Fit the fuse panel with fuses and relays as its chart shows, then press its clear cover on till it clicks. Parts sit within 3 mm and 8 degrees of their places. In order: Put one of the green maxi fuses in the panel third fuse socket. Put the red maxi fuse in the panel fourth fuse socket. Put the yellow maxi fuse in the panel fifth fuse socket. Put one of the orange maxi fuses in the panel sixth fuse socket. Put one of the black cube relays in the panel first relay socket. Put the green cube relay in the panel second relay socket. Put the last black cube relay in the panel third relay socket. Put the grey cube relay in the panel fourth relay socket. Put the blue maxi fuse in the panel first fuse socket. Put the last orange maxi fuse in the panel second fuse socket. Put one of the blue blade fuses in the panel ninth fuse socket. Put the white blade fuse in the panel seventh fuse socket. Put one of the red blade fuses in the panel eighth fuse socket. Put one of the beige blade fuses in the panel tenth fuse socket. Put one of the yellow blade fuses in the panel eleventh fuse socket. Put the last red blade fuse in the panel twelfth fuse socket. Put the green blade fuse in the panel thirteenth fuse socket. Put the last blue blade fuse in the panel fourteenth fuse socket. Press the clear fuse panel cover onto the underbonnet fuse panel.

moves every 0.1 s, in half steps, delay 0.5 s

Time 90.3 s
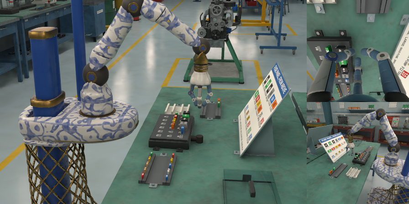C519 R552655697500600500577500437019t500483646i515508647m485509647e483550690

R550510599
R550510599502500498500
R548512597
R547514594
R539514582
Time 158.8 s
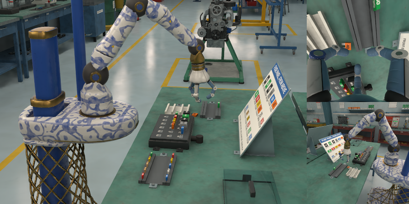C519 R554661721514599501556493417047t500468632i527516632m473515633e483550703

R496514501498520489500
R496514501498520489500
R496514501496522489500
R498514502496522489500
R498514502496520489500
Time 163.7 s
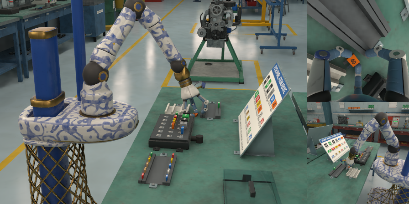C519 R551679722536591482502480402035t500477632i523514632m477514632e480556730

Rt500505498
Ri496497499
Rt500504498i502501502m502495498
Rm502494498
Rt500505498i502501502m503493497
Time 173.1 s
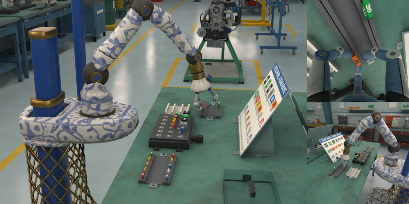C519 R559671727522597501539492408029t500477632i518510630m479513632e489555707

R500500500
hold
hold
hold
hold
R500502500
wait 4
R498500500
hold
R500500500
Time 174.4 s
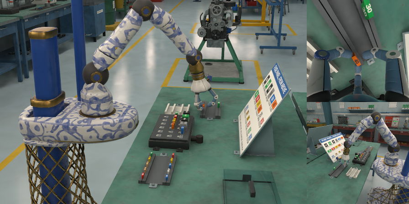C519 R559672727522597501539492408029t500477632i518510630m479513632e489555707

hold
hold
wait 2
R500502500
hold
hold
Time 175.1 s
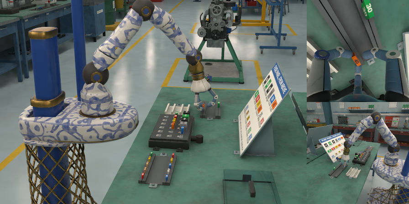C519 R559672727522597501539492408029t500477632i518510630m479513632e489555707

hold
R500502500
R500506500
R500508500
R500508500
hold
R500504498
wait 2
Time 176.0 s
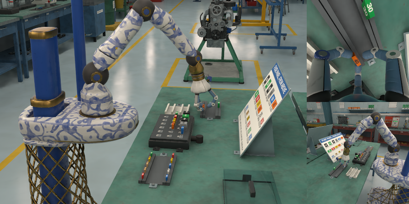C519 R559673727522597501539492408029t500477632i518510630m479513632e490556707

hold
Rt500501500m502498499
Rt500500499m501500500
Rt500499500i501501500m499500500
Rt500498500i502501500m498501500
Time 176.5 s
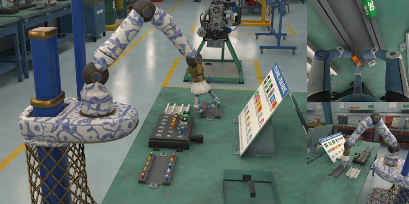C519 R559674727522597501539492408029t500477632i518510630m479513632e491557707

Rt500498500i503502500m497501500
Rt500497500i503502500m497501500
Rt500494500i507504501m495502500
hold
Ri505503502
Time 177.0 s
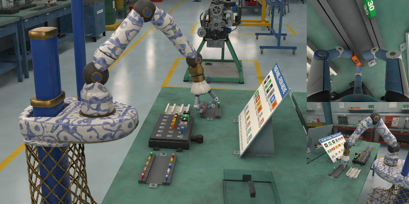C519 R559674727522597501539492408032t500476632i519511631m478513633e491557707

Rt500498501
hold
hold
R498496500
R498490500
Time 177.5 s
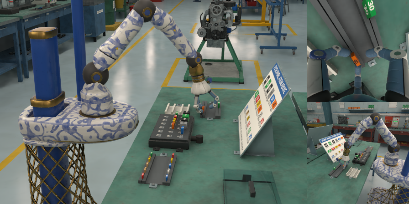C519 R559674727522597501539492408045t500469632i526515632m473516633e491557707

R500484500
R500478500
R500472500500494502500
R498468500499488506500
R498468498498480510500
R497468495497474512500
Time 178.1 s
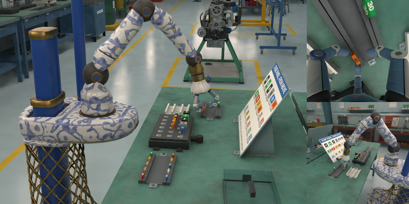C519 R559673727522597501539492408047t500468633i527516633m473516633e490556707

R497468495497470514500
R497470495497470516500
R497478495497472516500
R497484497497472516500
R497490497497474514500
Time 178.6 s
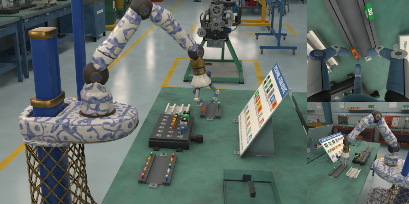C519 R558665726516599502552493415047t500468633i527516633m473516633e488554703

R498494498498480510500
R498498500499488506500
hold
R500500498
hold
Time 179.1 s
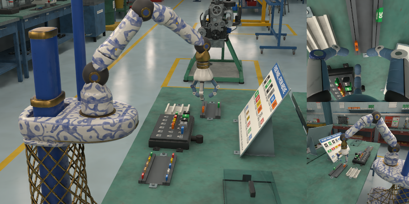C519 R557659725503600501573499432047t500468633i527516633m473516633e490555700

hold
hold
Rt500498502i502501502m498501502
Rt500488509i512507509m489506509
Rt500470515i527516515m473515515
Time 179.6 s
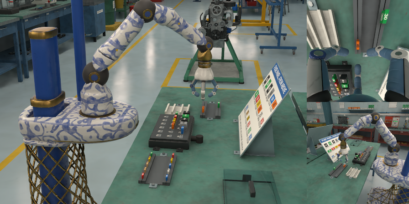C519 R557659725500600500577500436047t500468633i527516633m473516633e491556699

Rt500459511i535520512m465520512
Rt500469504i530517504m470518504
Rt500479499i518510499m482511499
Rt500491498
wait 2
Rt500508500i495497500m505497500
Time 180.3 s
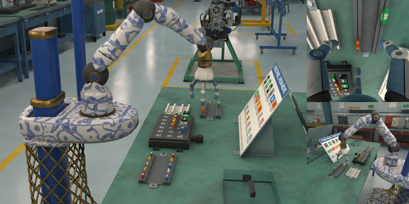C519 R557659725500600500577500436130t500427648i563537648m437536648e491556699

Rt500514500i490494500m510494500
Ri491495500
Rt500507499i491495499m508495499
Rt500499500i499499500m501499500
Rt500504502i489494502m511494502
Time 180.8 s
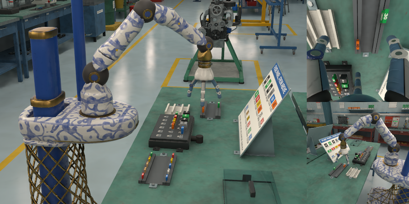C519 R557659725500600500577500436142t500421647i569540647m430540647e491556699

Rt500498500i498499500m503499500
Rt500501499m502499499
Rt500500499i501500499m499500499
Rt500512501i487492500m513492500
Rt500502500i500500499m501500499
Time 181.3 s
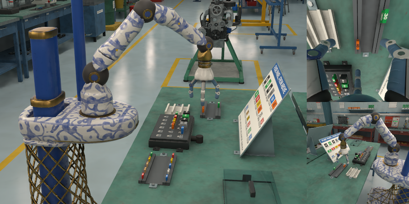C519 R557659725500600500577500436118t500432647i557533648m442533648e491556699

Rt500505499i498499499m503499499
Rt500507499i497498499m503498499
Rt500510500i490495500m509495500
Rt500510500i495498500m505497500
Ri496498500m504497500
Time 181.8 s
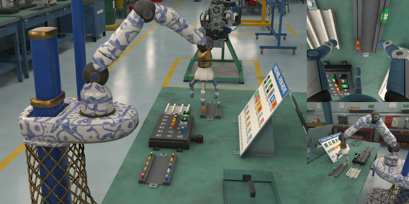C519 R557659725500600500577500436099t500440647i549528647m451528647e491556699

Rt500501500i493496499m507495499
Rt500511498i479488496m521488496
Rt500503500i497498500m503499500
Rt500499500i506503501m494504501
Rt500495501
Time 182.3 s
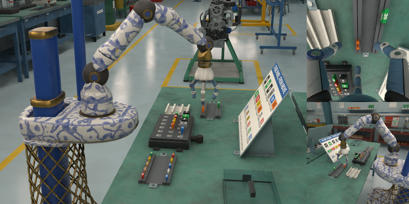C519 R557659725500600500576500436085t500451646i544526647m456525646e491556699

hold
hold
hold
Rt500506500i495497500m505497500
Rt500511500i490494500m510494500
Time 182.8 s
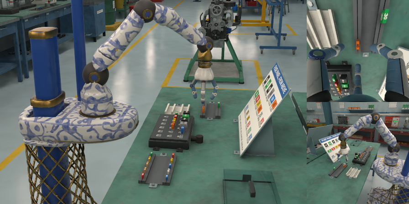C519 R557659725500600500577500436076t500453646i540523646m460523646e491556699

Rt500512500i490494500m510494500
Rt500511500i490494500m510494500
Rt500506499i493496499m507496499
Rt500501500i499499500m501499500
Rt500501500i498499500m501499500
Rt500509498i489494497m511494497
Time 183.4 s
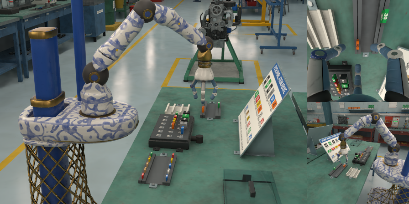C519 R557659725500600500576500436061t500462647i534519647m466519647e491556699

Rt500502500i499499500m501499500
Rt500505499i494497499m506497499
Rt500497501i504503501m496502501
Ri503502501m497502501
hold
hold
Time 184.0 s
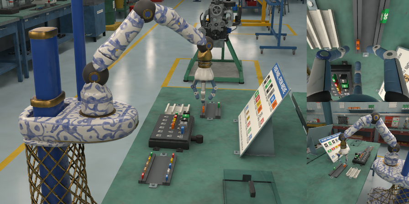C519 R557659725500600500577500436038t500472645i523513645m477513645e491556699

hold
R500510500i499499500m501500500
R500520500t500505499i493496498m507496498
R500524500t500502500i499499500m501499500
R500520500t500504501i497498501m503498501
